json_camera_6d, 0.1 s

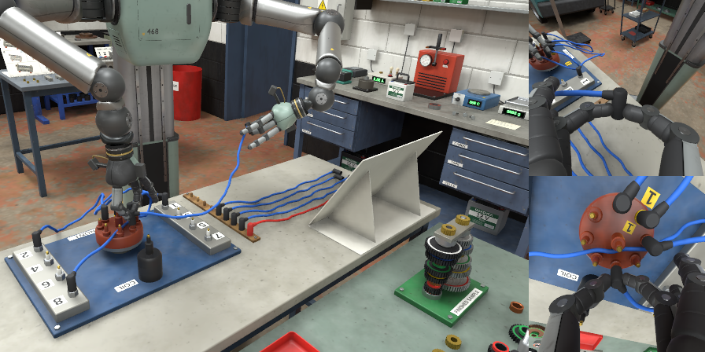R -327 87 1078, 3 90 43, 29 -42 86, 10, tips 0 -15 144, 23 78 145, 0 13 146, -23 79 145. L -44 -138 1336, -90 38 20, 4 -40 91, 9, tips 0 16 129, 23 -78 145, 0 -11 131, -23 -86 142. Base. Camera 672, 6 -91 -41
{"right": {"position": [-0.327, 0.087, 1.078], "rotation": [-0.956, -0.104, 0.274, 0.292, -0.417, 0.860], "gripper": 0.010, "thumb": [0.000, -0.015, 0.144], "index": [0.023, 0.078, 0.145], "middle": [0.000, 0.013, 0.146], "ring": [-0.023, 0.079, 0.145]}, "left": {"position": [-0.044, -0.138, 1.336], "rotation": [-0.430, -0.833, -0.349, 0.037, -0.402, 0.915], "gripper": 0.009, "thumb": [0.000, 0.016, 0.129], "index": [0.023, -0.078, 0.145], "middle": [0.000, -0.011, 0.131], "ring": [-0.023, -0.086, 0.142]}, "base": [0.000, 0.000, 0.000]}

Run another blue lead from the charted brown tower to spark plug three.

{"right": {"position": [-0.327, 0.101, 1.086], "rotation": [-0.956, -0.105, 0.274, 0.293, -0.416, 0.861], "gripper": 0.000, "thumb": [0.000, 0.007, 0.133], "index": [0.023, 0.078, 0.145], "middle": [0.000, -0.022, 0.125], "ring": [-0.023, 0.079, 0.145]}, "left": {"position": [-0.042, -0.138, 1.337], "rotation": [-0.429, -0.833, -0.348, 0.037, -0.402, 0.915], "gripper": 0.000, "thumb": [0.000, 0.006, 0.124], "index": [0.023, -0.078, 0.145], "middle": [0.000, 0.006, 0.120], "ring": [-0.023, -0.086, 0.142]}, "base": [0.000, 0.000, 0.000]}
